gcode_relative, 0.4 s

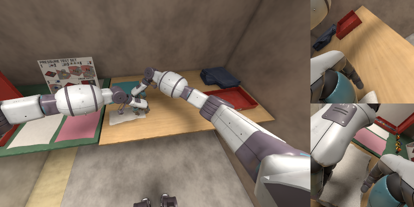R 715 55 57, -9 0 -100, -12 99 1, 21, tips 21 29 153, 23 87 154, 8 54 93. L 612 34 52, 9 -1 -100, -14 99 -2, 22, tips 21 -28 153, 22 -88 154, 9 -55 93. Base. Camera 154 -9 700, 64 -7 -77, -12 -99 0

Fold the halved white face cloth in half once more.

T1 G91 G1 X-3.7 Y2.0 Z-13.7 A0.8 B-0.1 C0.8 S21.3
T2 G91 G1 X0.5 Y4.7 Z-13.6 A0.1 B0.0 C-1.8 S22.5
